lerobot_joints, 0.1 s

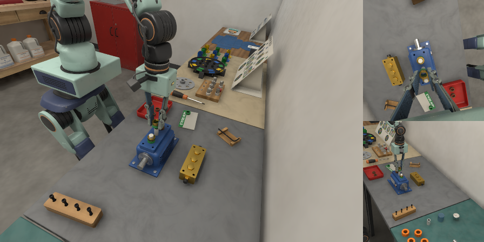R joints 19 22 3 115 -2 44 -105, 443 -119 158, 0 0 -100, -100 0 0, 25. Torso joints 390. Base. Camera 651 -516 541, -22 73 -64, 92 37 10
{"j1.pos": 18.9, "j2.pos": 21.7, "j3.pos": 3.3, "j4.pos": 114.5, "j5.pos": -1.7, "j6.pos": 44.1, "j7.pos": -104.8, "grip.pos": 18, "t1.pos": 389.7, "forward.pos": 0.0, "left.pos": 0.0, "turn_left.pos": 0.0}

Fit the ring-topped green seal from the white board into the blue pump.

{"j1.pos": 18.8, "j2.pos": 21.9, "j3.pos": 3.3, "j4.pos": 114.4, "j5.pos": -1.7, "j6.pos": 44.0, "j7.pos": -104.6, "grip.pos": 13, "t1.pos": 389.7, "forward.pos": -0.1, "left.pos": 0.0, "turn_left.pos": 0.0}
